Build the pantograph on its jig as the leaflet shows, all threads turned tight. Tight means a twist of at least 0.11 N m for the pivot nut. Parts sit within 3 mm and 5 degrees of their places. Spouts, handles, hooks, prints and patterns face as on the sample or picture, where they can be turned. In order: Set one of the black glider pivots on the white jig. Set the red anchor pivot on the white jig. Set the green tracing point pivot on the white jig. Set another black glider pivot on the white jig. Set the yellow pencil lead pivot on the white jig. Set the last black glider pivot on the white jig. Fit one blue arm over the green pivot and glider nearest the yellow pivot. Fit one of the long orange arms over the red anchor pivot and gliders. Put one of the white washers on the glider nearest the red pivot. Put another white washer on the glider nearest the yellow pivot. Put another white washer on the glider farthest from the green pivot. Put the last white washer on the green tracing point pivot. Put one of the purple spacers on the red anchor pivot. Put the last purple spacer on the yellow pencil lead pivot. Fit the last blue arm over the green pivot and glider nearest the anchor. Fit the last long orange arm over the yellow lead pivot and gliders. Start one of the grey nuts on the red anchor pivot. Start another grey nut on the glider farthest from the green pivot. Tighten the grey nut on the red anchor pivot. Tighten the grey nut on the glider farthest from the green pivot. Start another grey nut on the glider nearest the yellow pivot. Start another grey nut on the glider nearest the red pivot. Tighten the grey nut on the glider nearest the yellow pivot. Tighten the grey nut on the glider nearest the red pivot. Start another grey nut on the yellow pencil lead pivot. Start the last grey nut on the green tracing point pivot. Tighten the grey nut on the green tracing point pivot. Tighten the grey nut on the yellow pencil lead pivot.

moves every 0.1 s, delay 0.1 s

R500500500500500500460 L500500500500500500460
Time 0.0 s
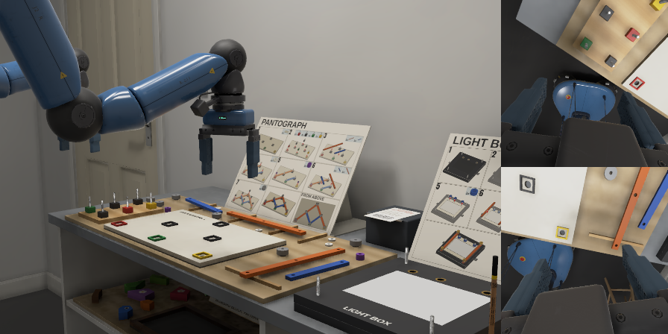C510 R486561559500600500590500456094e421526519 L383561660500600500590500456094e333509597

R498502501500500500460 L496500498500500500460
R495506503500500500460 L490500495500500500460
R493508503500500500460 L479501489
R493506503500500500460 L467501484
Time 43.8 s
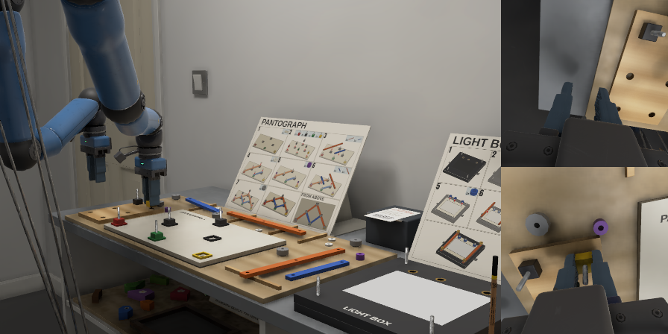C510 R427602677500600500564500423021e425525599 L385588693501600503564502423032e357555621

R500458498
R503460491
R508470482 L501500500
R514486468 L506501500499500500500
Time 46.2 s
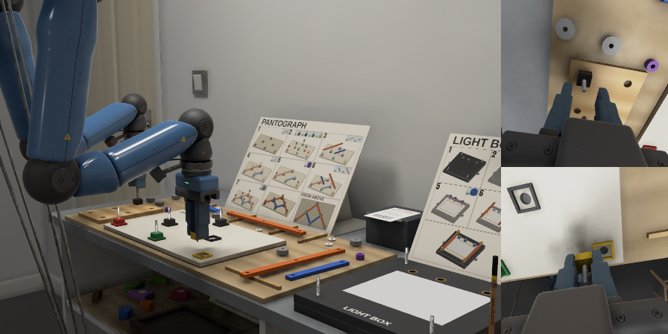C510 R469596567500600501564501423021e409553518 L414592691500600500564500423032e367553630

R506511489
R502507496
hold
hold
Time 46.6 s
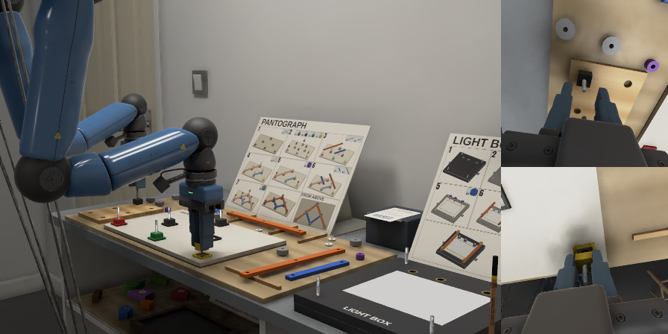C510 R471599563500600500564500423021e405552519 L414592691500600500564500423032e367553630

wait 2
R501501500
R501503499
R500504499
R500504500
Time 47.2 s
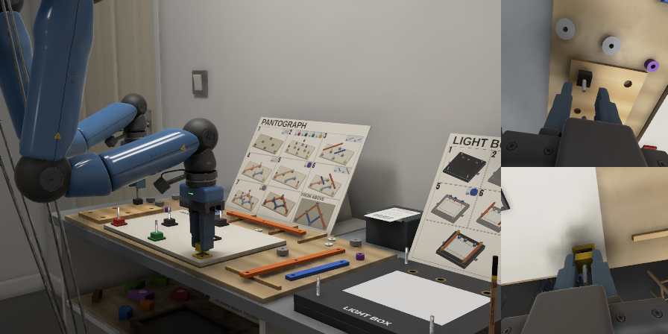C510 R471600562500600500564500423021e405552519 L414592691500600500564500423032e367553630

R500504500
R500504500
R500504500
R500504500
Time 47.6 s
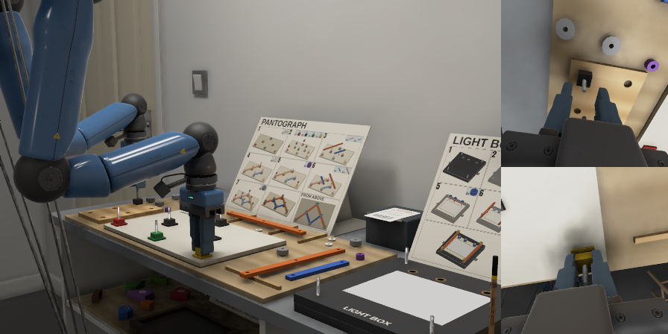C510 R471602562500600500564500423021e405552519 L414592691500600500564500423032e367553630

R500503500
hold
hold
R500501500500500500510 L500506500
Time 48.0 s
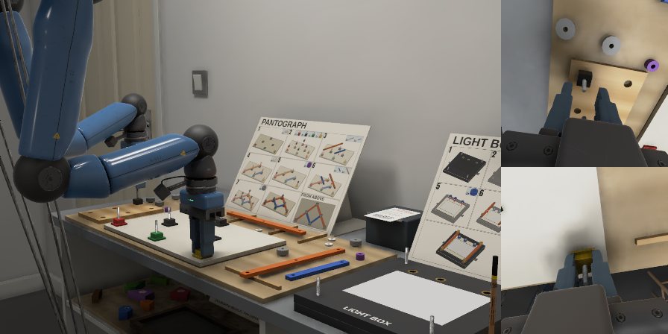C510 R471603562500600500564500423021e405552519 L414592691500600500564500423032e367553630

R500501500500500500507 L500512501
L500518501
L500522500
L500518500
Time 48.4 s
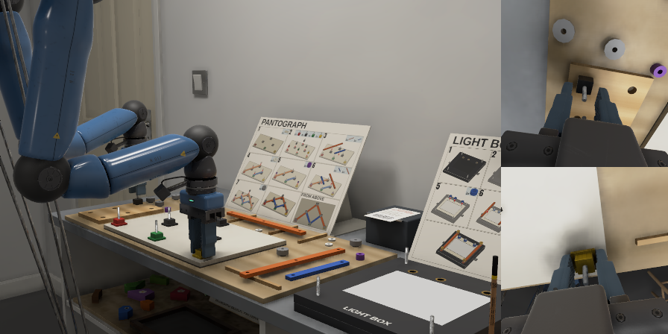C510 R471603562500600500564500423031e405552519 L414598691500600500564500423032e366553629

L500511500
L500505500
L500502500
L500501500
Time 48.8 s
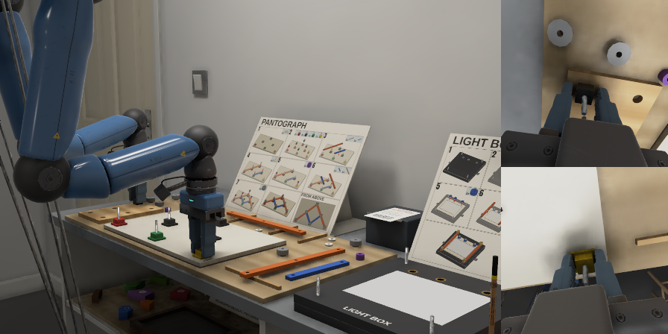C510 R471603562500600500564500423028e405552519 L414603691500600500564500423032e366553628

hold
hold
L500499500500500500468
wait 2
L500500500
hold
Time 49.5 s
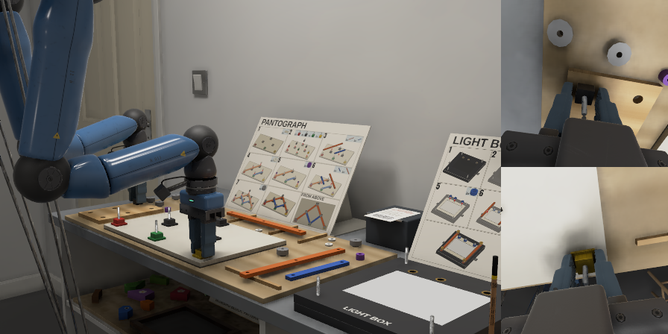C510 R471603562500600500564500423028e405552519 L414603691500600500564500423025e366553628

hold
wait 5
R500499500 L500499500
R500493500 L501493500
R500485500 L502486497
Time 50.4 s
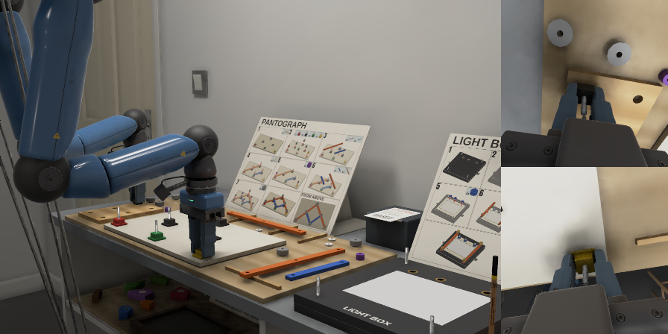C510 R471603562500600500564500423028e405552519 L414603691500600500564500423021e366553628

R500476500 L509485487
R501471499 L517489475
R511478496 L524494464
R522489493 L528497457
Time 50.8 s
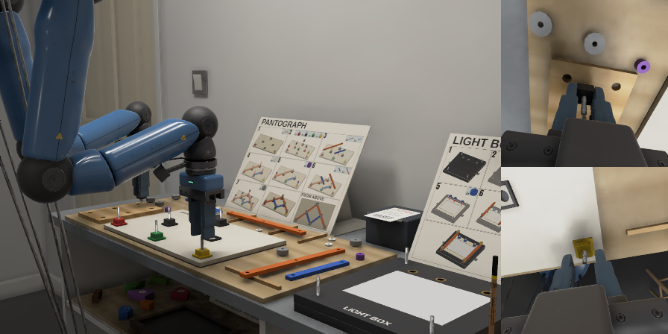C510 R472592562500600500564500423028e406553519 L419597684500600500564500423021e366554627

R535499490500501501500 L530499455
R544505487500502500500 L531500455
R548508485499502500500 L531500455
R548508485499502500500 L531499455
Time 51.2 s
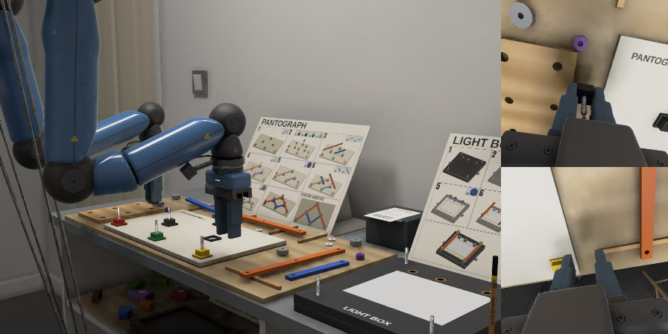C510 R488593557500600501563501422028e414555527 L432597663499600501564501423021e366554621

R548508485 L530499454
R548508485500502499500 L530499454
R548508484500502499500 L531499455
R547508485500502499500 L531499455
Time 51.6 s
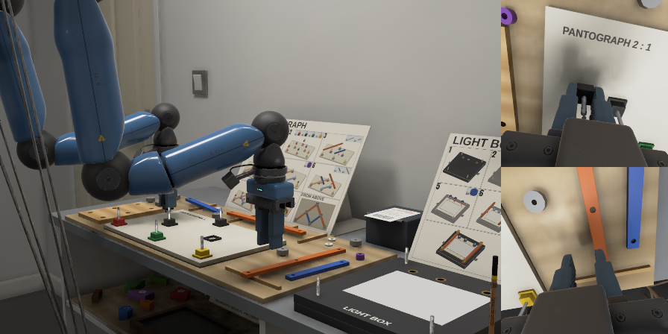C510 R508596549499600500560501420028e430555533 L444596643499600501564501423021e369554619

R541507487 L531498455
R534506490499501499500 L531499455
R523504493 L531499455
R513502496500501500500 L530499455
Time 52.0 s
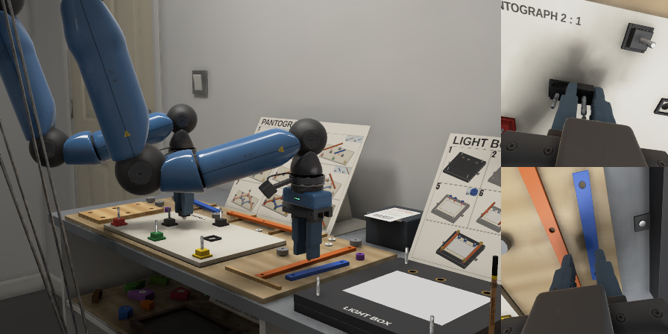C510 R525599543500600500559500419028e446553534 L457596623499600501564501423021e377552616

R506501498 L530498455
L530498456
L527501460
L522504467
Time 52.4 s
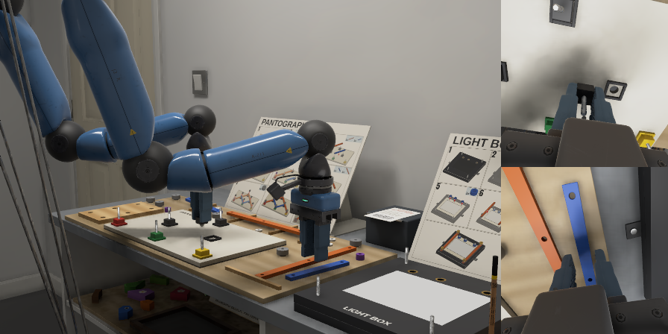C510 R528600542499600500558500419028e449552534 L469596603499600500564501423021e389548611

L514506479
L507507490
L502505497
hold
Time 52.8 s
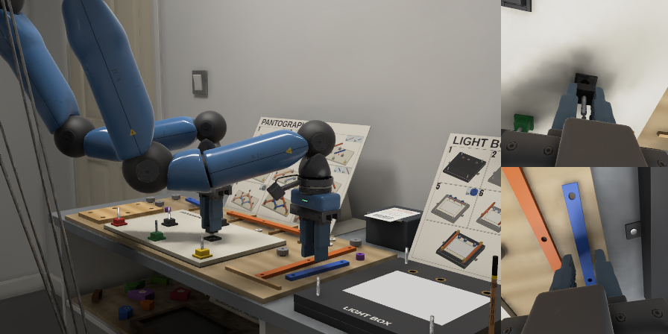C510 R528600542499600500558500419028e449552534 L474599594500600500564500423021e395545607

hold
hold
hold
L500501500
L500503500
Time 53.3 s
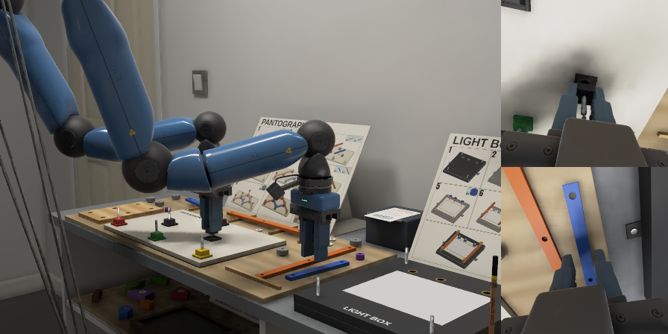C510 R527600542499600500558500419028e449552534 L474599594500600500564500423021e395545607

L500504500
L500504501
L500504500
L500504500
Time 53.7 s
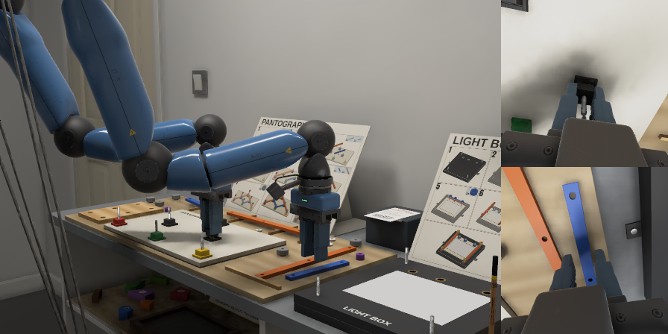C510 R527600542500600500558500419028e449552534 L474601595500600500564500423021e395545607

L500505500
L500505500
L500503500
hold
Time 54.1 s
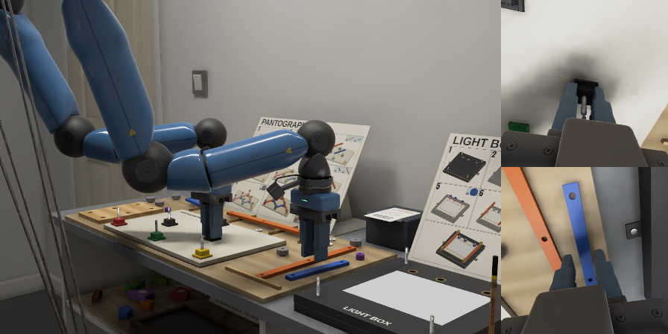C510 R527600542499600500558500419028e449552534 L474603595500600500564500423021e395545607

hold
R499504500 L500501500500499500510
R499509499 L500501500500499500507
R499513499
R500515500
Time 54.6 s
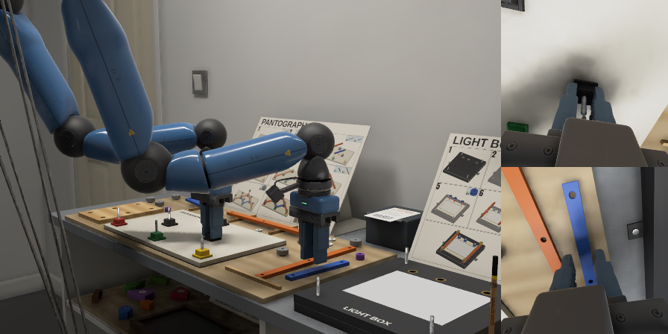C510 R527602542500600500558500419028e449552534 L474603594500600500565500424021e395545607

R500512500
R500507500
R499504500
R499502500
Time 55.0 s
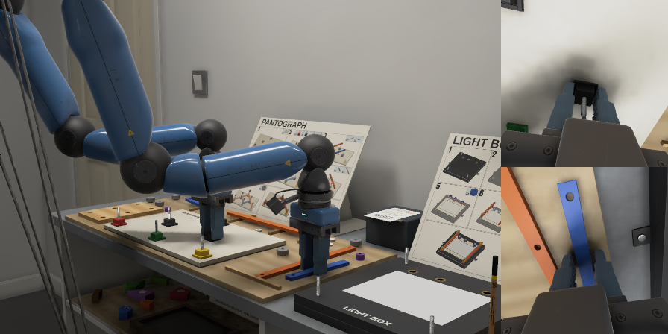C510 R527607542499600500558500419028e448552534 L474603595500600500565500424028e395545607

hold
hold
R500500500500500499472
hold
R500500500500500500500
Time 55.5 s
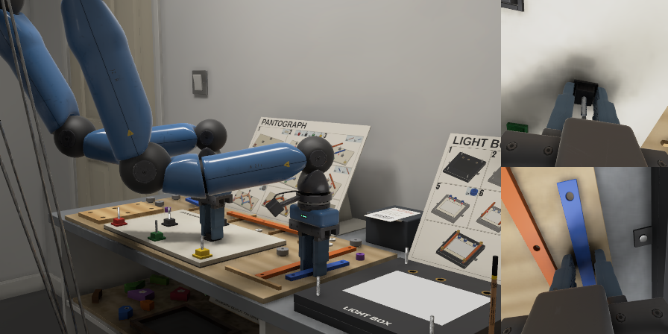C510 R527608542500600500558500419028e448552534 L474603595500600500565500424028e395545607

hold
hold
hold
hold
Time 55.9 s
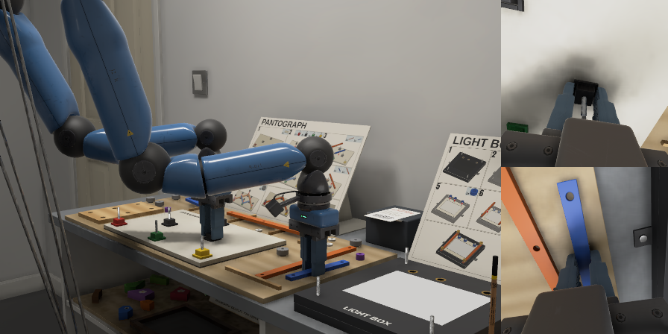C510 R527608542500600500558500419017e448552534 L474603595500600500565500424028e395545607

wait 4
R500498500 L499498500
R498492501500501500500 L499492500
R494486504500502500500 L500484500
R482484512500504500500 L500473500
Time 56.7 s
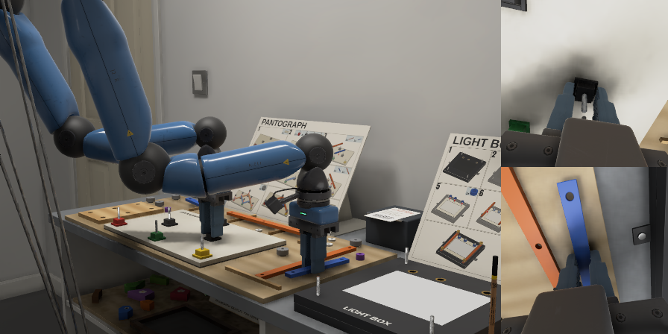C510 R527605543500600500557500418017e447552534 L474601595500600500565500424028e395545607

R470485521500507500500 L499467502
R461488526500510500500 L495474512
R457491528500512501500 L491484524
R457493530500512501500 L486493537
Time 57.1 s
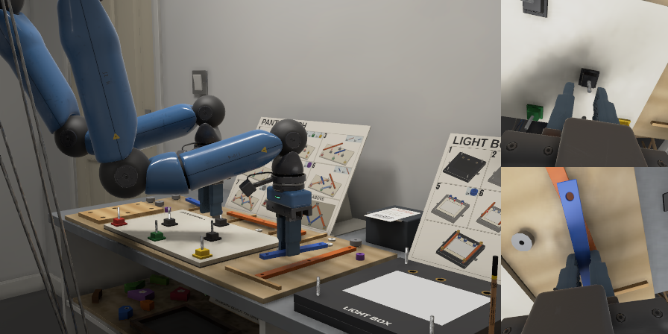C510 R513600552500600500547499412017e438554534 L473589598500600500565500424028e396545608

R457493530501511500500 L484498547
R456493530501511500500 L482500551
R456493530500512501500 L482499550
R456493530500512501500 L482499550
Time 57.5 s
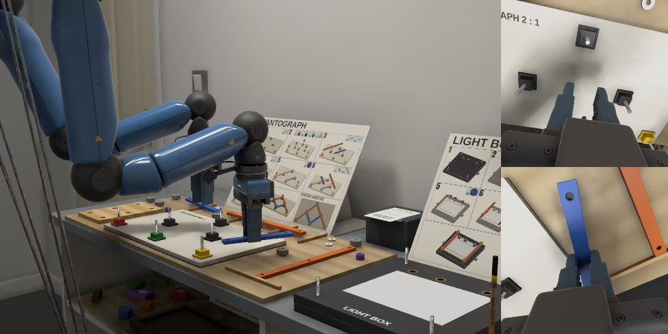C510 R495596566501600500531499405017e426555532 L467588619500600500565500424028e390548614

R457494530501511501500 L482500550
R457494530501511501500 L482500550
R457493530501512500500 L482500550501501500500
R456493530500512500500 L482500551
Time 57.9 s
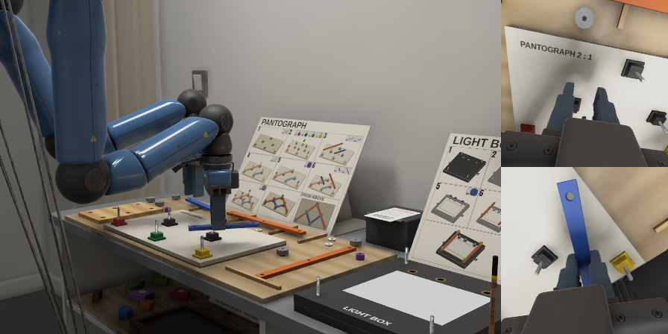C510 R476593580500600500514500401017e420555528 L460588641500600500565500424028e385550621

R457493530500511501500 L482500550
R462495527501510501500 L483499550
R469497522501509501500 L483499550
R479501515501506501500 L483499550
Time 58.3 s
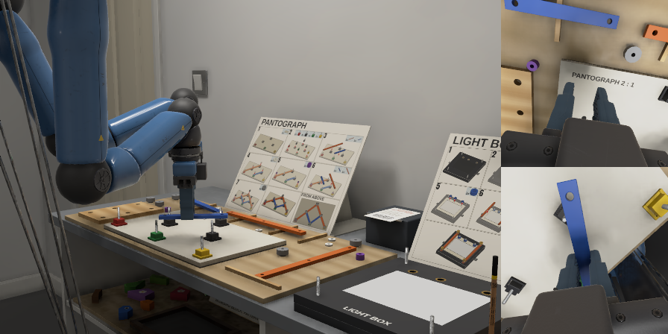C510 R461591591501600499500499400017e421555526 L454588661500600500564500423028e384549628

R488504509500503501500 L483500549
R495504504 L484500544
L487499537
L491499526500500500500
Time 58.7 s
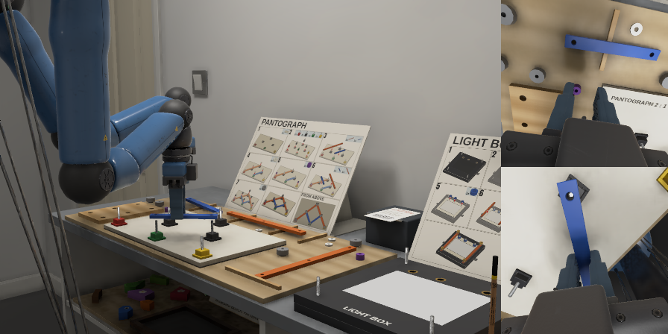C510 R455592596500600500494500400017e422555527 L446588684500600500564500423028e384547636

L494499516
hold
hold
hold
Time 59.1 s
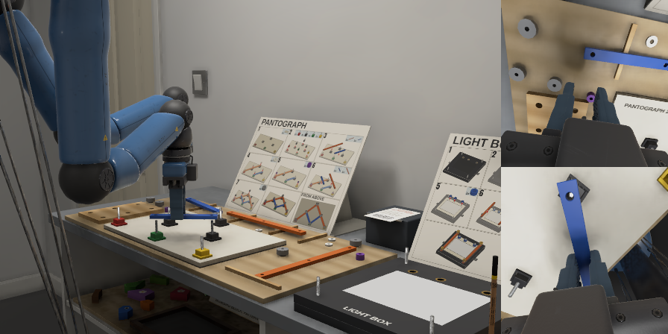C510 R455592596500600500494500400017e422555527 L444588690500600500564500423028e385546640

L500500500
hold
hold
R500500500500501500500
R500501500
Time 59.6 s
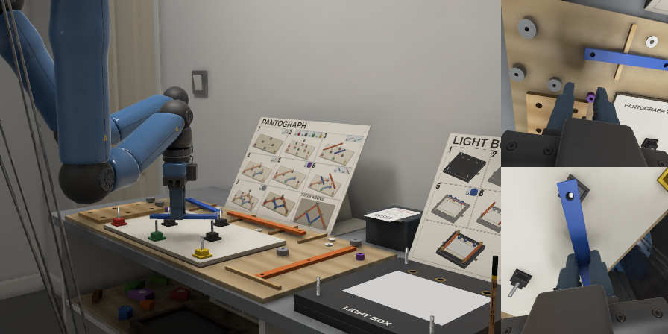C510 R455592596500600500494500400017e422555527 L444588690500600500564500423028e385546640

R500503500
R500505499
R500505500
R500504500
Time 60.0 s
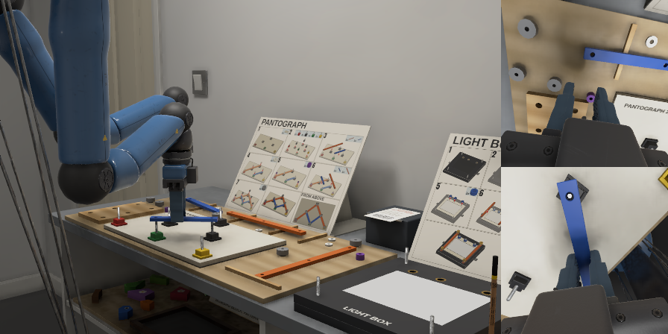C510 R455594596499600500493499400017e422555526 L444588690500600500564500423028e385546640

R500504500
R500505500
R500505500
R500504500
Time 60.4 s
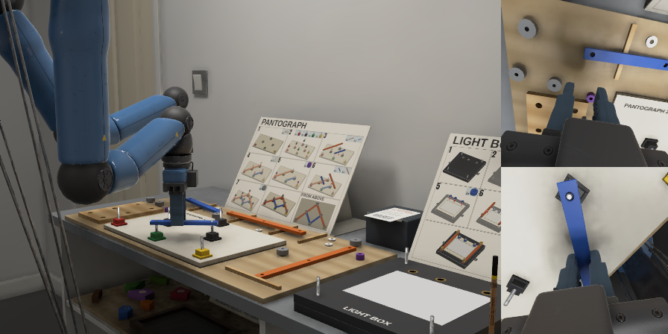C510 R455596596500600500493499400017e421555526 L444588690500600500564500423028e385546640

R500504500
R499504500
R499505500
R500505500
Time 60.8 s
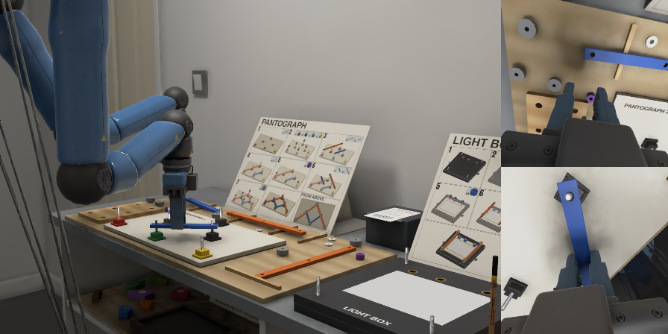C510 R455598596500600500493500400017e421555526 L444588690500600500564500423028e385546640

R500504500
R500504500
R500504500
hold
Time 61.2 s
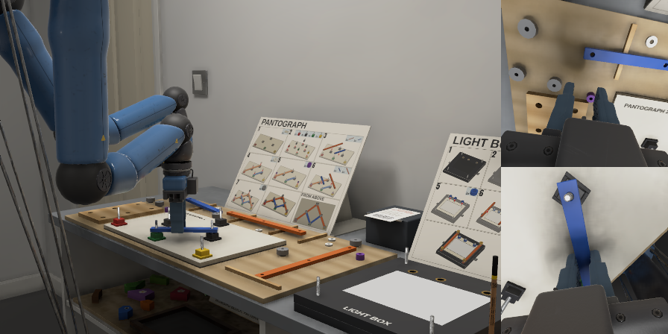C510 R455600596500600500493500400017e421555525 L444588690500600500564500423028e385546640

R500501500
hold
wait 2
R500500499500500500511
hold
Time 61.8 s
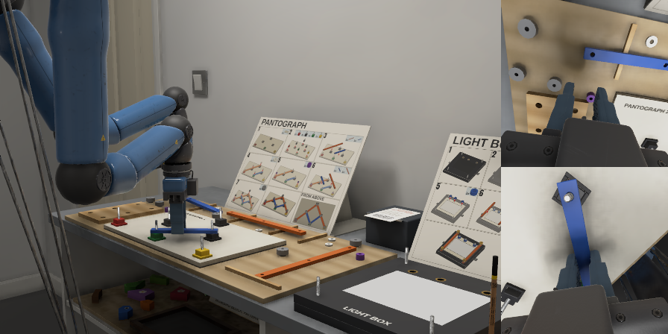C510 R455601596500600500493500400017e421555525 L444588690500600500564500423028e385546640

hold
hold
R500497500
R500491501
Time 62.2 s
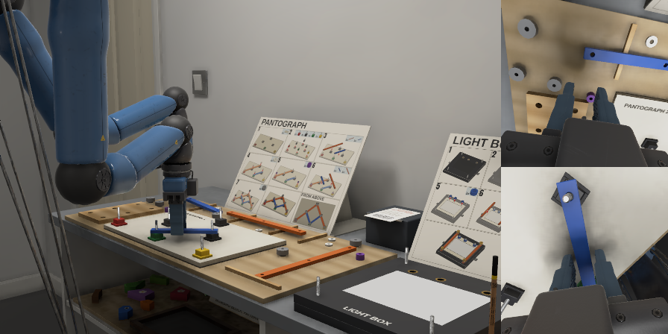C510 R455601596500600500493500400028e421555525 L444588690500600500564500423028e385546640

R504487504500502500500
R513488510500506500500
R523493518500511500500
R532498526500515500500
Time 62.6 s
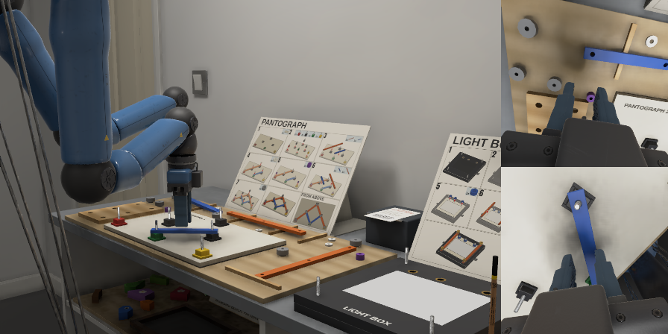C510 R459596599500600500486500401028e422555528 L444588690500600500564500423028e385546640

R539502530500518500500
R541503532500519500500
R541503532500519499500
R540503531500519499500
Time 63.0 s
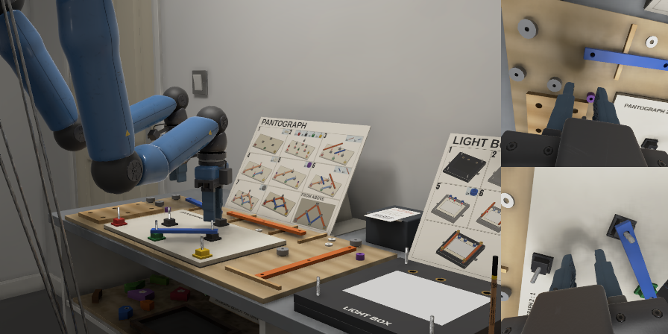C510 R476597611499600500460499408028e432554544 L444588690500600500564500423028e385546640

R540503531501519499500
R540503531501519499500
R538503530500518500500
R533502526500516500500
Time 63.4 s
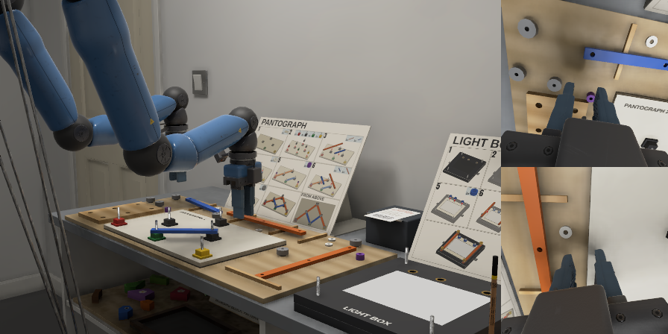C510 R494598624500600500436500423028e445548559 L444588690500600500564500423028e385546640

R525502521501512499500
R516501513501508499500
R509500507500504500500
R503499503500502500500
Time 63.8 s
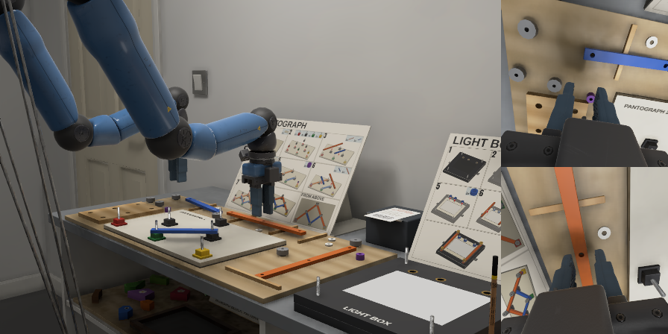C510 R505599632500600500424499435028e454541569 L445588691500600500564500423028e385546640

hold
hold
hold
R500503500
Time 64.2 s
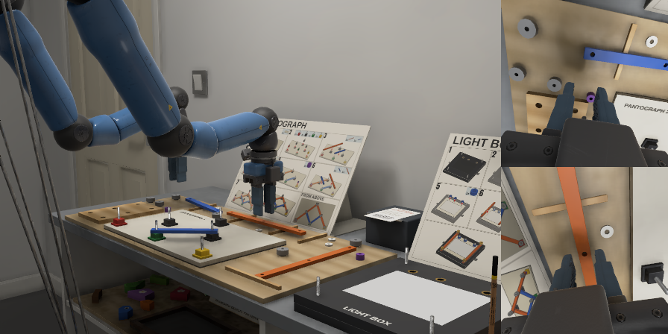C510 R505599632500600500423500436028e455541570 L444588690500600500564500423028e385546640

R500507499
R500510499
R500512500
R500510500
